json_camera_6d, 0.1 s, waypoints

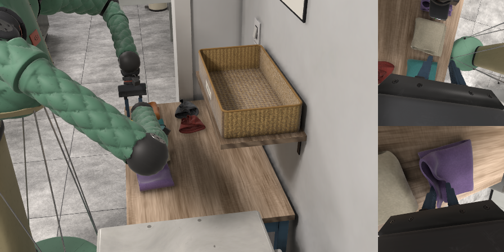R -155 157 1786, 10 98 15, 17 13 -98, 24. L -220 -50 1894, 8 98 16, -99 10 -10, 40. Base. Camera 1871, -3 -85 -52
{"right": {"position": [-0.155, 0.157, 1.786], "rotation": [0.981, -0.123, 0.149, 0.165, 0.135, -0.977], "gripper": 0.024}, "left": {"position": [-0.220, -0.050, 1.894], "rotation": [0.113, 0.147, -0.983, -0.990, 0.101, -0.099], "gripper": 0.040}, "base": [0.000, 0.000, 0.000]}

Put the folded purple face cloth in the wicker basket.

{"right": {"position": [-0.159, 0.145, 1.803], "rotation": [0.981, -0.123, 0.149, 0.175, 0.242, -0.954], "gripper": 0.024}, "left": {"position": [-0.220, -0.050, 1.893], "rotation": [0.113, 0.148, -0.982, -0.990, 0.101, -0.099], "gripper": 0.040}, "base": [0.000, 0.000, 0.000]}
